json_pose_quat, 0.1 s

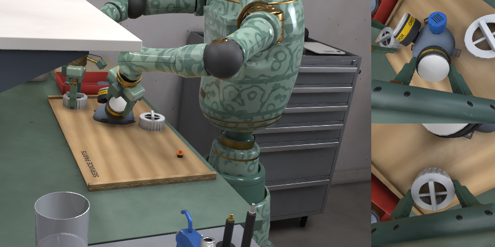R 579 -33 33, 1 -1 -100, 18 98 -1, 78. L 458 144 80, 11 -56 -82, -61 61 -50, 63. Base. Camera 630 1540 570, -25 -90 -35, -97 23 11
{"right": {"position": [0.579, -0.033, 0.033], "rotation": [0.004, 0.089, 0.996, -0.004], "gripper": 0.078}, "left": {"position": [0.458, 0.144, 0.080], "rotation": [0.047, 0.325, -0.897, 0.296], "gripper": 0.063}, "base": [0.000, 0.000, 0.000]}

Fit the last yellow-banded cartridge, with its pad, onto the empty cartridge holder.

{"right": {"position": [0.580, -0.034, 0.032], "gripper": 0.065}, "left": {"position": [0.457, 0.146, 0.082], "rotation": [0.049, 0.324, -0.897, 0.297], "gripper": 0.051}, "base": [0.000, 0.000, -0.001]}
